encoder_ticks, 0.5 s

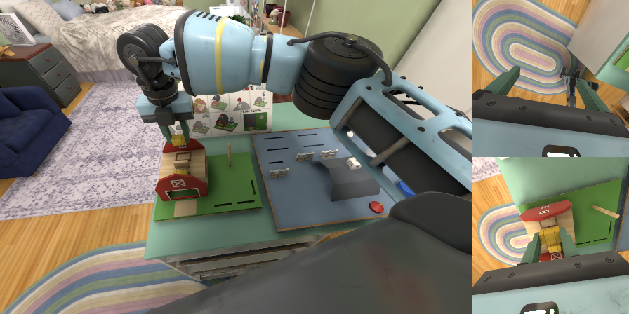R joints 127 3 -92 67 -82 92 75, 561 20 162, 0 0 -100, -19 -98 1, 35. L joints 149 78 -104 119 103 -100 41, 403 398 205, 0 0 -100, 0 -100 0, 110. Torso joints 380. Base. Head -18 50. Camera 197 -23 478, 61 -20 -77, -31 -95 0
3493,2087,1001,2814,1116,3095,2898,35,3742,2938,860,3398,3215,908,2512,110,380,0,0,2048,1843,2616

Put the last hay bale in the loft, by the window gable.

3446,2077,975,2810,1084,3051,2898,24,3742,2938,860,3397,3215,908,2512,110,380,0,0,2048,1843,2616
